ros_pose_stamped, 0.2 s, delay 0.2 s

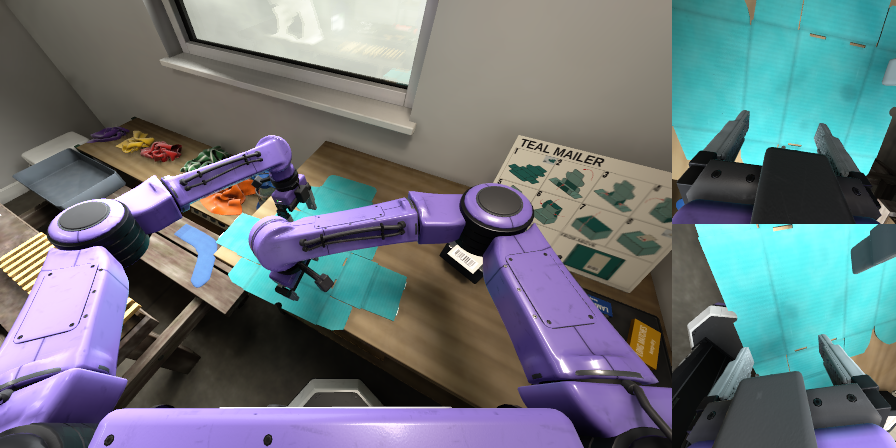R 391 80 90, 19 -9 -98, 89 -41 21, 94. L 576 96 86, -10 -22 -97, -91 42 0, 94. Base. Head 0 52. Camera 125 0 634, 62 0 -79, 0 -100 0
right_pose: {position: {x: 0.3911, y: 0.0800, z: 0.0904}, orientation: {x: 0.838, y: 0.535, z: 0.057, w: 0.089}}
right_gripper: {position: 0.0940}
left_pose: {position: {x: 0.5762, y: 0.0956, z: 0.0858}, orientation: {x: 0.532, y: -0.837, z: 0.066, w: 0.104}}
left_gripper: {position: 0.0940}
base: {forward: 0.0000, left: 0.0000, turn_left: 0.000}
head: {pan: -0.001, tilt: 0.908}

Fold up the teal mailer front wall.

right_pose: {position: {x: 0.3532, y: 0.0975, z: 0.0444}, orientation: {x: 0.838, y: 0.535, z: 0.057, w: 0.089}}
left_pose: {position: {x: 0.5752, y: 0.0956, z: 0.0388}, orientation: {x: 0.532, y: -0.837, z: 0.065, w: 0.105}}
base: {forward: 0.0002, left: 0.0000, turn_left: 0.000}
